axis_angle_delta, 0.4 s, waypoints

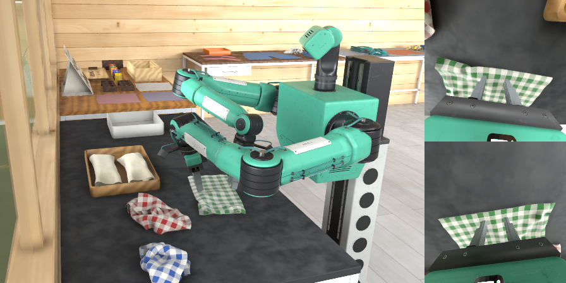R 396 35 40, 22 -4 -98, 13 99 -1, 39. L 510 17 40, -22 3 -97, -14 -99 0, 40. Base. Camera 896 1266 649, -31 -89 -33, -95 32 2

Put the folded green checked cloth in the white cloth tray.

right position: -0.1 0.0 -2.5; rotation: 0.83 -0.32 -0.45 0.3
left position: -0.1 0.0 -2.4; rotation: -0.64 -0.66 -0.38 0.2
base: 0.0 0.0 0.0
